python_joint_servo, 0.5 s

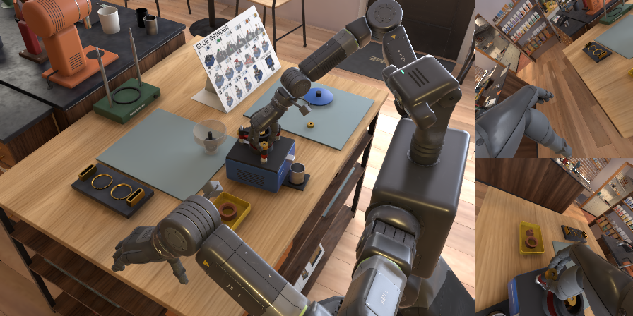R joints 138 42 -145 114 112 -24 4, 454 -154 185, 0 -1 -100, 67 74 -1, 16, tips 13 32 124, 23 63 125, 5 62 124, -10 43 56, -22 42 51. L joints 11 109 19 93 106 -78 9, 398 487 409, 0 0 -100, -100 0 0, 96, tips 15 12 123, 21 -106 124, 4 -106 125, -13 -107 122, -28 -104 102. Torso joints 296. Base. Camera 27 858 1142, 34 -65 -68, -90 -44 -2
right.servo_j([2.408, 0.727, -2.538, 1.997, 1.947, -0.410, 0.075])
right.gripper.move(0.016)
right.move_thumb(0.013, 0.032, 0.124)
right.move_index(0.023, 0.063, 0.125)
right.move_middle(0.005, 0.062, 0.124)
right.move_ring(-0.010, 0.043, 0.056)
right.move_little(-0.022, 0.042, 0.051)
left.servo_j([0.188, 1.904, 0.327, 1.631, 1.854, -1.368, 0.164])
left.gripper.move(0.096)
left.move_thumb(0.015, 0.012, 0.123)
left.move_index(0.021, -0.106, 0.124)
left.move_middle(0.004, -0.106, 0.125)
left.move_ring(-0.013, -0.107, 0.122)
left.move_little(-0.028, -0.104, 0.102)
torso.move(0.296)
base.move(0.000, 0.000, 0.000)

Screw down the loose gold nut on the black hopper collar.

right.servo_j([2.368, 0.705, -2.408, 2.144, 1.210, -0.739, 1.307])
right.gripper.move(0.001)
right.move_thumb(0.018, 0.047, 0.119)
right.move_index(0.022, 0.056, 0.123)
right.move_middle(0.005, 0.057, 0.122)
left.servo_j([0.190, 1.902, 0.326, 1.631, 1.854, -1.368, 0.164])
